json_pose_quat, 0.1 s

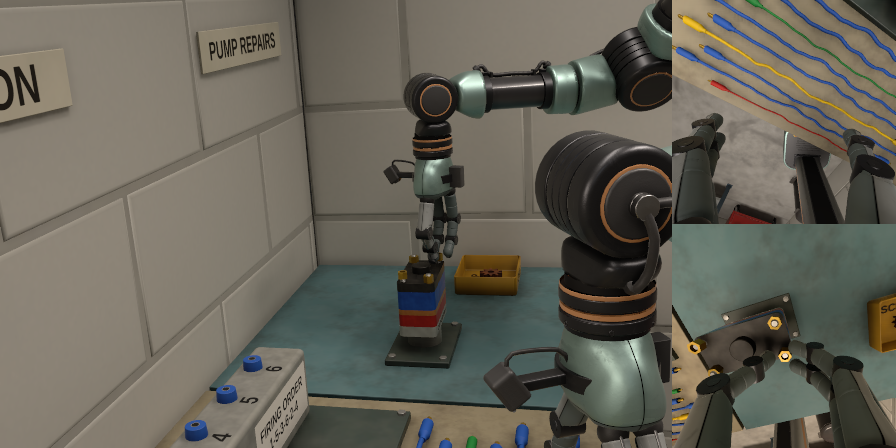R 447 -468 144, 0 0 -100, -64 -77 0, 14, tips 0 -18 145, 12 13 146, -12 13 146. L 545 237 162, 0 0 -100, 0 -100 0, 126, tips 0 75 145, 12 -74 147, -12 -74 147. Base. Camera 789 687 521, -15 -95 -26, -98 18 -8
{"right": {"position": [0.447, -0.468, 0.144], "rotation": [0.002, 0.941, -0.340, 0.000], "gripper": 0.014, "thumb": [0.000, -0.018, 0.145], "index": [0.012, 0.013, 0.146], "middle": [-0.012, 0.013, 0.146]}, "left": {"position": [0.545, 0.237, 0.162], "rotation": [0.001, -1.000, 0.000, 0.001], "gripper": 0.126, "thumb": [0.000, 0.075, 0.145], "index": [0.012, -0.074, 0.147], "middle": [-0.012, -0.074, 0.147]}, "base": [0.000, 0.000, 0.000]}

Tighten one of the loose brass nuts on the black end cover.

{"right": {"rotation": [0.001, 0.996, -0.094, 0.000], "gripper": 0.017, "thumb": [0.000, -0.017, 0.145], "index": [0.012, 0.018, 0.146], "middle": [-0.012, 0.016, 0.146]}, "left": {"position": [0.545, 0.237, 0.163]}}
